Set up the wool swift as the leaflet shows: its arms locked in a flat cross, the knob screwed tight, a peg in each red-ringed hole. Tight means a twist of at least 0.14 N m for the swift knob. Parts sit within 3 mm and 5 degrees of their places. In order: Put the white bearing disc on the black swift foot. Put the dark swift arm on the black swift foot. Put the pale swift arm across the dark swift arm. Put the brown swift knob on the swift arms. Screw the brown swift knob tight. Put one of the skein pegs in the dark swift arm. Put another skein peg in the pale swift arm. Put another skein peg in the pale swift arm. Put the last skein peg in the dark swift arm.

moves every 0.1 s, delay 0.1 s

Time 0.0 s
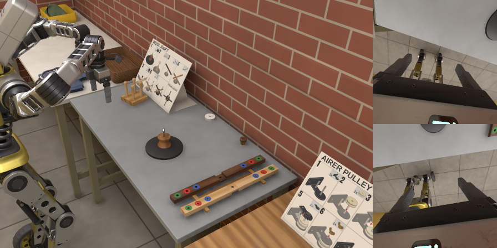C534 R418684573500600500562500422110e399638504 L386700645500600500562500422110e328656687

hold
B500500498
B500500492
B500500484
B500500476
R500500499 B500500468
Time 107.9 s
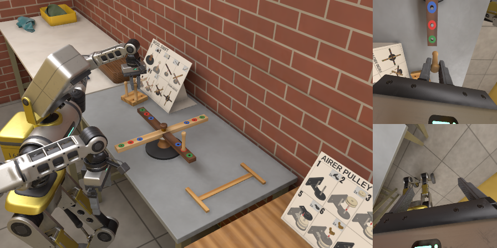C534 R440704452500600500491500400110e379658415 L440718649500600501407501464019e376692661

L501492447e522494501
L501496459e520498501
L500499473e516500500
L500500479e515503500
L501500481e517506500
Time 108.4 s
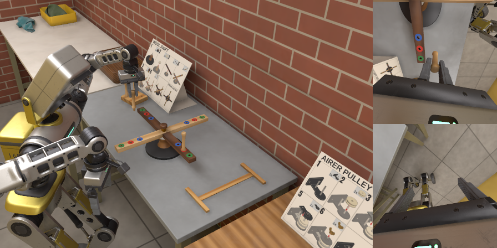C534 R440703452500600500491500400110e379658415 L440715627500600501407501464019e386691661

L501500481e517505499
L500499482e515502498
L499500484e508495498
L500501486e501486498
L501501486e497477497
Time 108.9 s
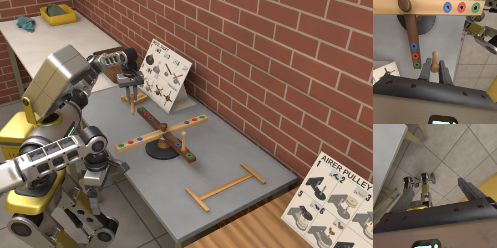C534 R440703452500600500491500400110e379658415 L440715618500600500407500464019e391690661

L501501486
L501500486
L501501486
L500501486
L500501485
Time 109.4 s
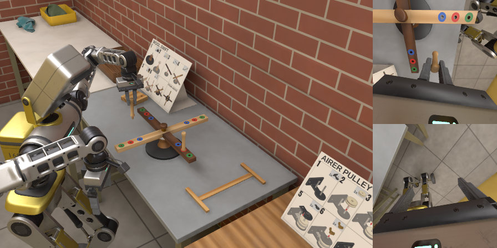C534 R440703452500600500491500400110e379658415 L441716610500600500407500465019e390677658

L501503473
L502506457
L501508449
L501508449
L501506460
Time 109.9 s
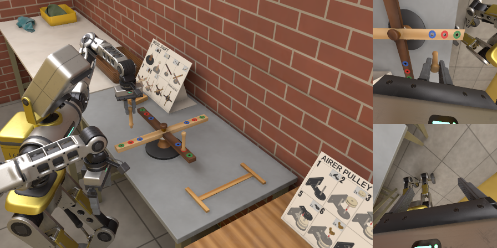C534 R440704452500600500491500400110e379658415 L441719590500600501407500465019e399653644

L500504473
L500502486
hold
hold
hold
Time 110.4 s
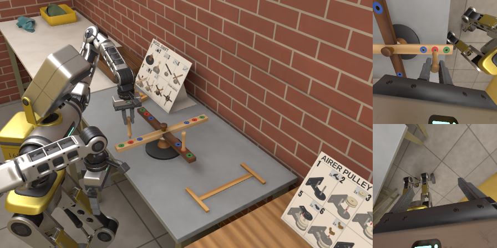C534 R440703452500600500491500400110e379658415 L442721580500600500407500464019e403648639

hold
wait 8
L500502500
L500505500
L501506500
L501506500
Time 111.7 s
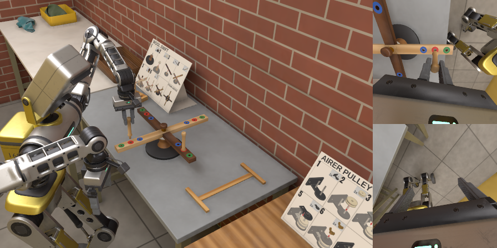C534 R440703452500600500491500400110e379658415 L442722580500600500407500464019e404648638

L500505500
L500505500
L500506500
L500506500
L500506500
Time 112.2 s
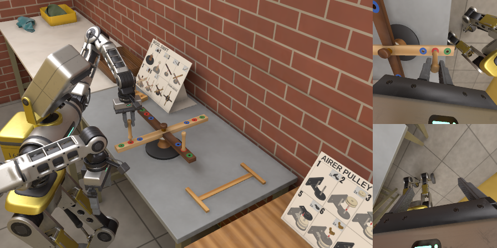C534 R440703452500600500491500400110e379658415 L442725580500600500407500464019e405649638

L500505500
L500505500
L500505500
L501506500
L500506500
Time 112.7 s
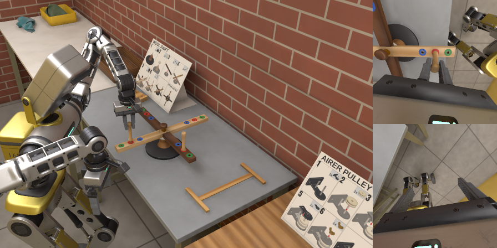C534 R440703452500600500491500400110e379658415 L442728580500600500407500464019e406649638

L500506500
L500505500
L500504500
hold
hold
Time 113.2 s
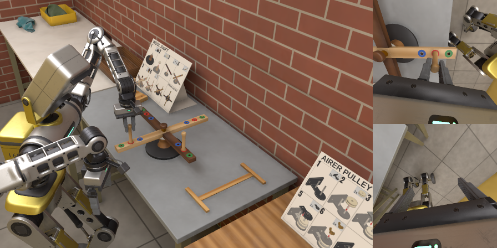C534 R440703452500600500491500400110e379658415 L442731580500600500407500464019e407649638

hold
L500500500500500500525
hold
hold
hold
hold
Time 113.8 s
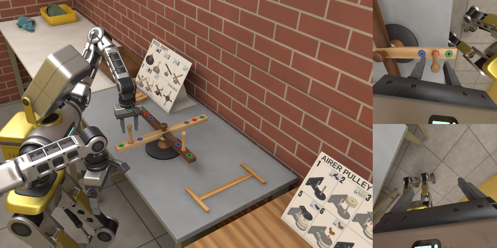C534 R440703452500600500491500400110e379658415 L442731580500600500407500464044e407649638

hold
L500491500
L501482501
L504472506500498500500
L508467514500495500500
L513478528500491500500
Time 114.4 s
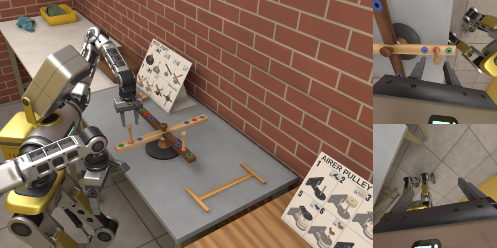C534 R440703452500600500491500400110e379658415 L444719583500600500408500461044e402650640

L516493542500487500500
L510502550500485500500
L500505551501485500500
L494505545501486500500
L492505539501488501500
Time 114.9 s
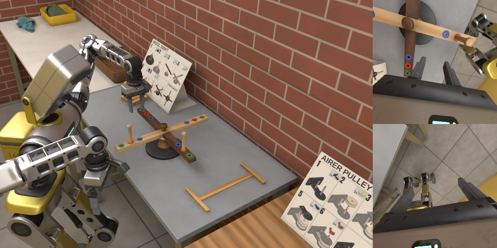C534 R440703452500600500491500400110e379658415 L446719608500600499421500439044e391667654

L491506537501489501500e479530513
L490506537501489500500e469508503
L490505539501489500500e463492496
L489505543501488500500
L488506547501486500500
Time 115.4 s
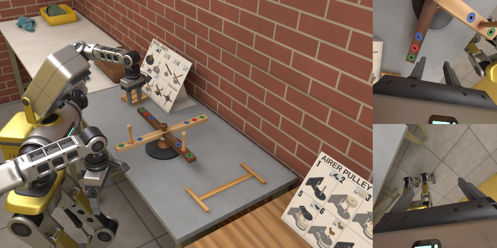C534 R440703452500600500491500400110e379658415 L441722629500600499435499424044e375672656

L487506550501485500500
L486506550501486500500
L487506550501486500500e481501495
L487506550501485500500
L487507550501485501500
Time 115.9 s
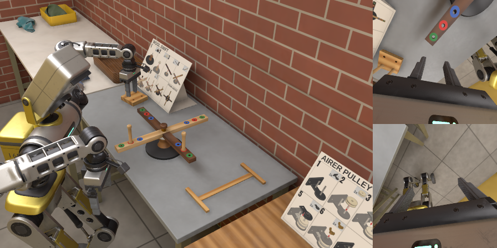C534 R440703452500600500491500400110e379658415 L434725656500600499459499409044e362671652

L487506550501486501500
L488506550501486500500
L487507550501486500500
L487507549501486500500
L487507549500485500500
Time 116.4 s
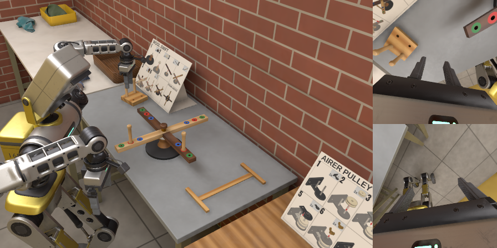C534 R440703452500600500491500400110e379658415 L426729683500600500485500401044e361672653

L487508549500485500500
L487508550501486500500
L488507548501487500500
L489507544501487500500
L491506536501489501500
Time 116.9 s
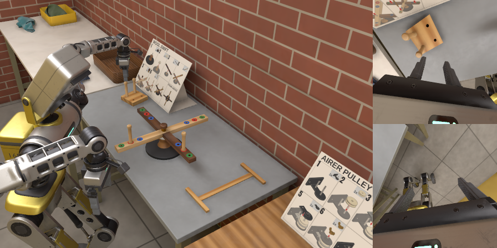C534 R440703452500600500491500400110e379658415 L419733710500600499512499401044e370678657

L494504525501493501500
L497502514500496500500
hold
hold
hold
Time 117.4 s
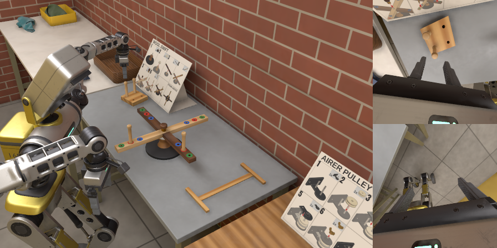C534 R440703452500600500491500400110e379658415 L417734717500600499519499402044e375680659

hold
L500507500
L500514500
L501521500
L501524500
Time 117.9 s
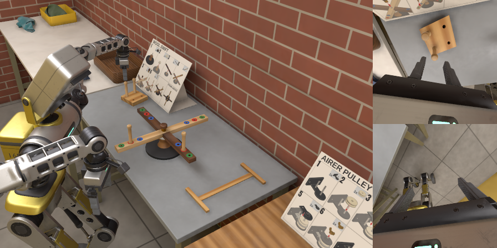C534 R440703452500600500491500400110e379658415 L417739717500600500519500402044e374682659

L500524500
L500522500501500500500
L500517500
L500511500
L500505500
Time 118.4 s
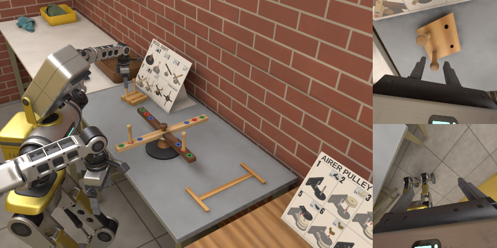C534 R440703452500600500491500400110e379658415 L417750717500600500519500402044e374684660

hold
hold
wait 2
L500500500500500500460
L500500500500500500460
L500500500500500500460
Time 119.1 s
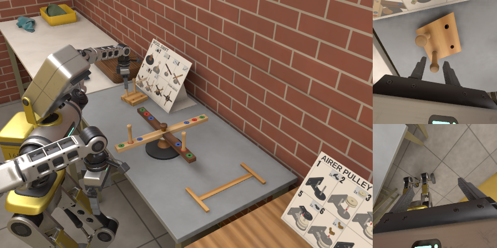C534 R440703452500600500491500400110e379658415 L417750717500600500519500402020e374684660

L500500500500500500490
L500500500500500500490
L500500500500500500491
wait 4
L500491500
L501480499
L506469496
L515465490
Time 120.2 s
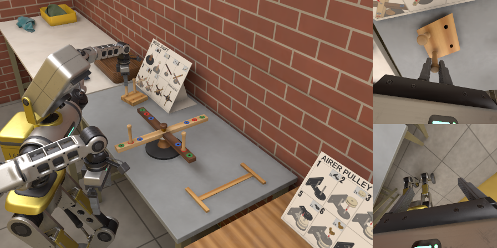C534 R440703452500600500491500400110e379658415 L417746717500600500519500402019e374683659

L527472482
L538482476e512495500
L544490472
L545494471
L545497471
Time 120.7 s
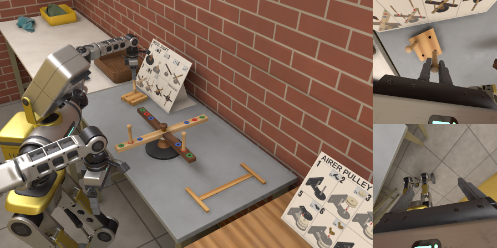C534 R440703452500600500491500400110e379658415 L436732705499600501519501402019e381682660

L545500470
L545503470
L543505470
L539502468e539553498
L536495466e542544492
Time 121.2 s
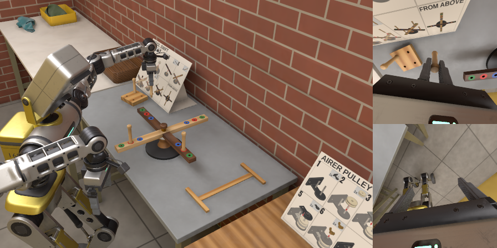C534 R440703452500600500491500400110e379658415 L458733690499600500519501402019e394694661

L532488468e534518491
L526486471e523496494
Re500500500 L523487473e517488495
Re500500500 L525486470e519486493
Re499500500 L528484467e523485491
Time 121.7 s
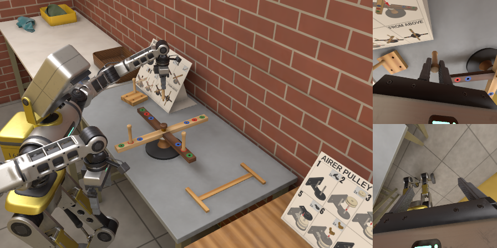C534 R440703452500600500491500400110e379658415 L475727672499600501519501402019e412701657

Re500500500 L530482464e526483488
L531481462e529482484
L532483461e531484481
L533486461e531486478
L533492460e530489476
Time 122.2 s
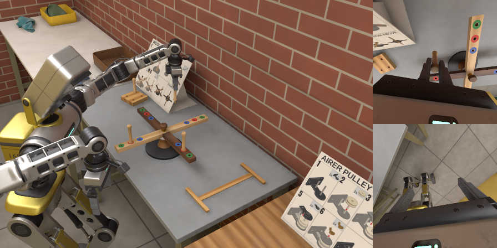C534 R440703452500600500491500400110e379658415 L492718651500600500519501402019e429692647

L534498459
L533505461
L530510464
L523510472
L515506481
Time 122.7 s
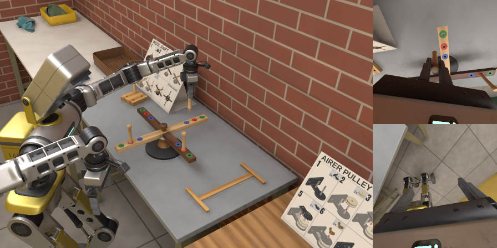C534 R440703452500600500491500400110e379658415 L510719631499600500519500402019e443690632

L508503490
hold
hold
hold
hold
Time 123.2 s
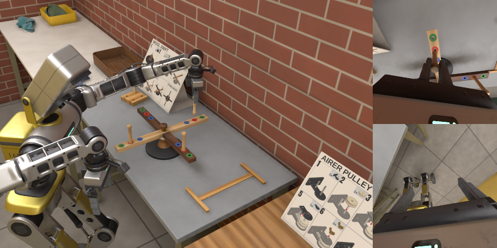C534 R440703452500600500491500400110e379658415 L512720627500600500519500402019e445690630

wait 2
L500501500
L500503500
L500505500
L501506500
L501505500
L501505499
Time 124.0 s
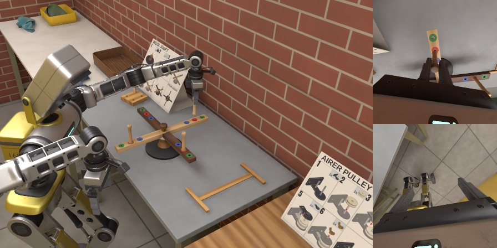C534 R440703452500600500491500400110e379658415 L513722627500600500519500402019e445691631

L500505499
L500506500
L500506500
L500506500
L500505500
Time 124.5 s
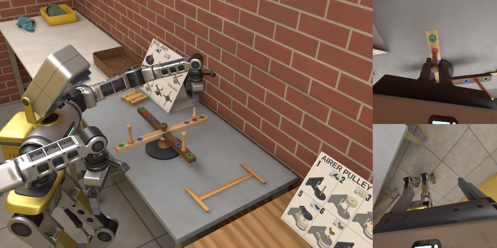C534 R440703452500600500491500400110e379658415 L513726627500600500519500402019e444693632

L500505500
L500505500
L500506500
L500506500
L500505500
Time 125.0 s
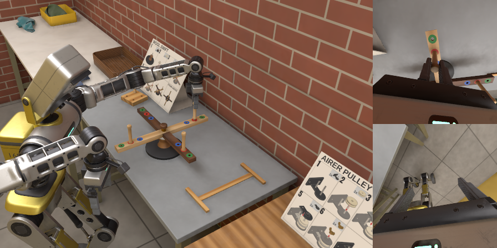C534 R440703452500600500491500400110e379658415 L513729627500600500519500402019e444695632

L500505500
L500504500
hold
hold
L500500500500500500525
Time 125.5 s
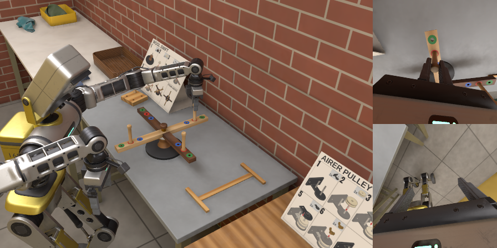C534 R440703452500600500491500400110e379658415 L513730627500600500519500402019e444695633

hold
hold
hold
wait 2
L500491500
L499481501
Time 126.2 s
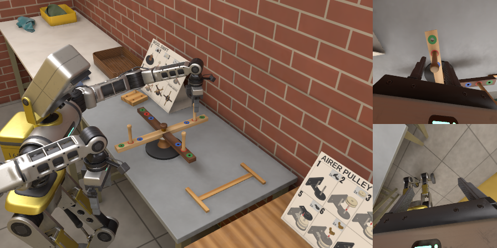C534 R440703452500600500491500400110e379658415 L513730627500600500519500402044e444695632

L495471506
L488468514500500499500
L478479525500499498500e481492523
L470494535501498498500
L466503540501498498500
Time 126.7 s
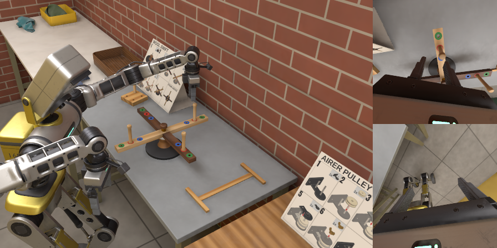C534 R440704452500600500491500400110e379658415 L506718635502600501520500402044e436691640

L466505540500498499500
L466506539500498499500
L466507539501498498500
L465507539501498498500
L466507539500498498500
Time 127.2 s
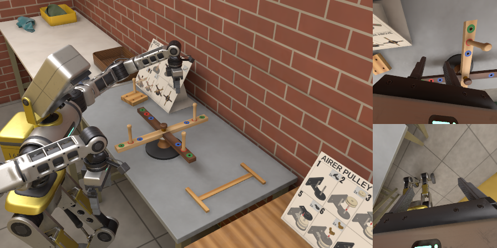C534 R440703452500600500491500400110e379658415 L487721657506600502524501403044e416696655

L466507539500498498500
L466507540501498499500
L466507540501498498500
L466507539501498498500
L466507539501498498500
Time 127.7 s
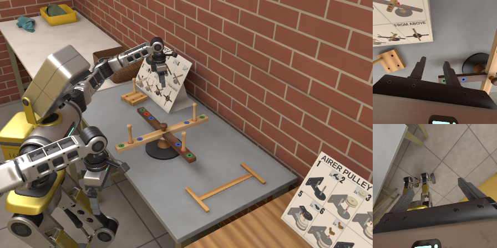C534 R440703452500600500491500400110e379658415 L468725678510599504527501404044e396697661

L466507539500498498500
L466507540500498498500
L466507540501498498500
L466508539501498498500e481503501
L466508539501498498500e486503501
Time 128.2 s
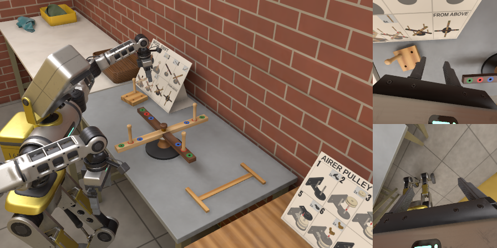C534 R440703452500600500491500400110e379658415 L449728700513599505531500405044e383698662

L466508539501498498500e490503501
L466508539501498498500
L468507537501498498500
L471506534501498499500
L478505525501498499500
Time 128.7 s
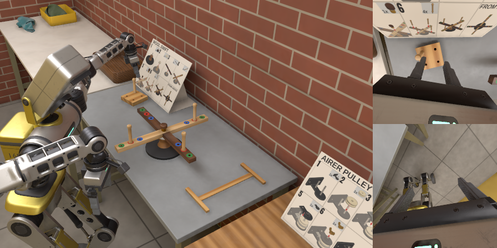C534 R440703452500600500491500400110e379658415 L432732719517598506534500406044e380699662

L487504516
L494502508
hold
hold
L500499500
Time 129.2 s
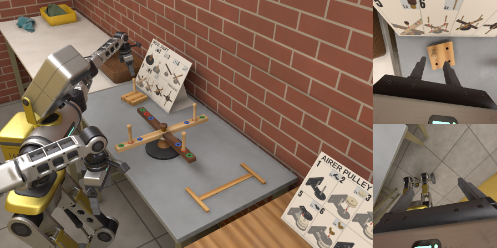C534 R440703452500600500491500400110e379658415 L426734727518598507535500407044e382698662

hold
L500500500
hold
hold
L501507501
L503514502
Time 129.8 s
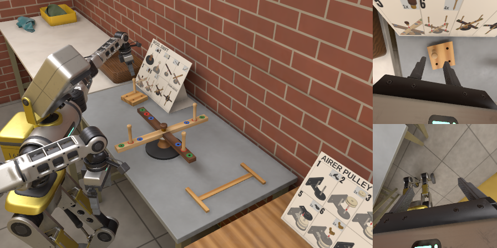C534 R440703452500600500491500400110e379658415 L426735727518598507536500407044e382698662

L504520502
L504523501
L503524501
L504521502
L503516502
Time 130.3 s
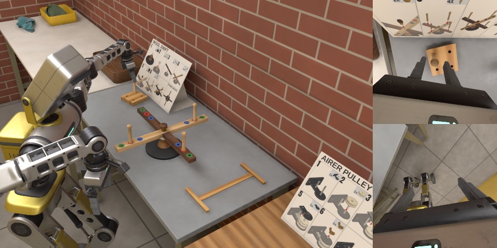C534 R440703452500600500491500400110e379658415 L428747728518598507536500407044e382699662

L502510501
L501505500
hold
hold
hold
L500500500500500500460
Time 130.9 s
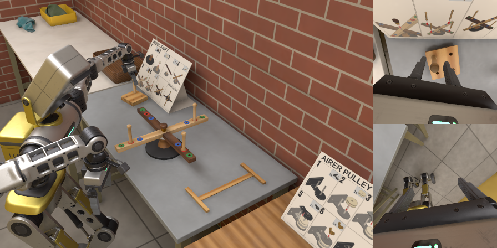C534 R440703452500600500491500400110e379658415 L428750728518598507536500407044e383700662

L500500500500500500460
L500500500500500500468
hold
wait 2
L500491500
L500481499
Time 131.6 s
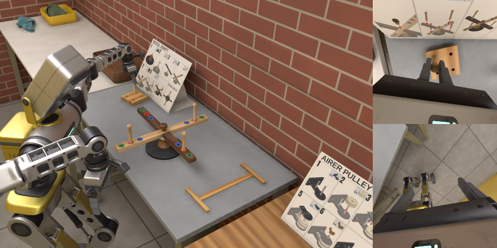C534 R440703452500600500491500400110e379658415 L428750728518598507536500407019e383700662

L501470494
L504464487
L508466475
L511473463
L513479455
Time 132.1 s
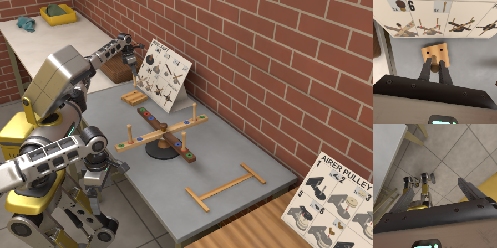C534 R440703452500600500491500400110e379658415 L431732718518598508536501407019e376698661

L514483452e483505498
L514484451e489505499
L514484451e493503499
L514484451e496498499
Re501499499 L514485451e497491499
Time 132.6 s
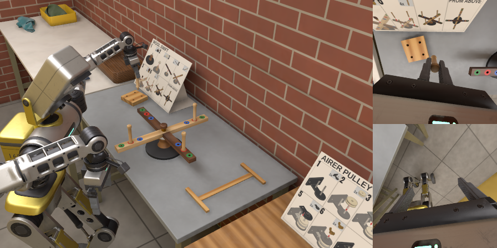C534 R440703452500600500491500400110e379658415 L439722692518598508536501407019e370700660

L515486451e499485499
L515487451e500483499
L515490450e505486500
L515495449
L515501449
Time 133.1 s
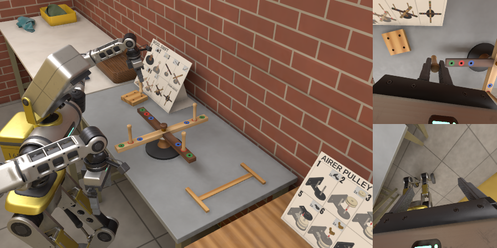C534 R440703452500600500491500400110e379658415 L447716665518598508536501407019e372693660

L515505450
L514508453
L513509458
L510508468
L506505479499500500500
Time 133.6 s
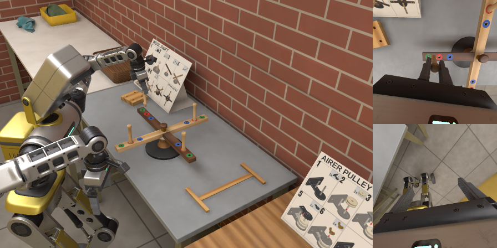C534 R440703452500600500491500400110e379658415 L454720642518598508536501407019e382694662

L503502490
hold
L500500500
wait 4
L500501500
L500504500
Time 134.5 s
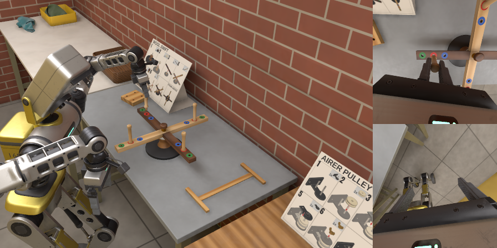C534 R440703452500600500491500400110e379658415 L455720640518598507536500407019e384694662

L500506500
L500505500
L500505500
L500506500
L500506499
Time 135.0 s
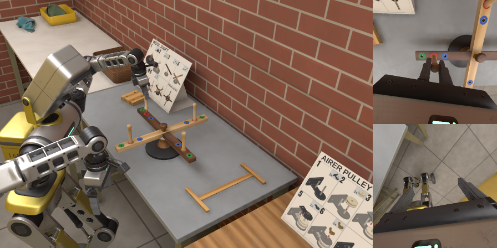C534 R440703452500600500491500400110e379658415 L455723640518598507536500407019e382694662

L500505499
L500505500
L499506500
L499506500
L500505500
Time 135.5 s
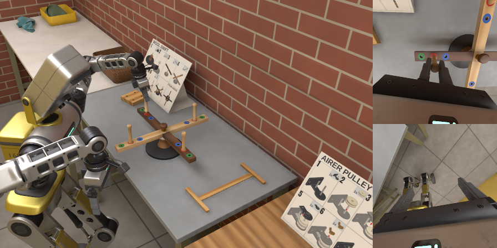C534 R440703452500600500491500400110e379658415 L455727639518598507536500407019e381693662

L501505500
L500506500
L500506500
L500506500
L500505500
